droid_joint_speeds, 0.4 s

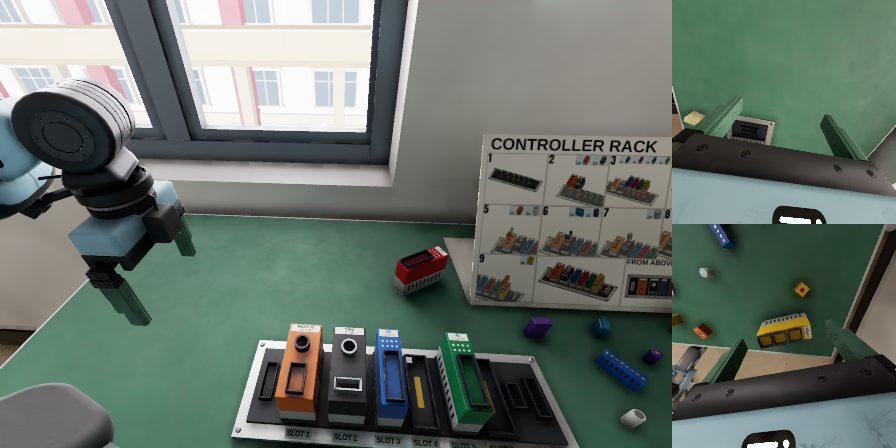R joints 130 66 -87 97 -85 100 -9, 511 -408 125, 0 1 -100, 65 -76 -1, 110. L joints -20 99 70 131 105 -98 -18, 365 359 143, 1 -1 -100, 93 36 0, 110. Torso joints 322. Base. Camera 220 36 436, 73 34 -60, 42 -91 0

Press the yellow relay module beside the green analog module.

[-0.02, 0.04, 0.00, 0.03, 0.00, -0.02, 0.00, 0.00, 0.00, 0.00, 0.00, 0.00, 0.00, 0.00, 0.00, 0.00, 0.000, 0.000, 0.000, 0.000]
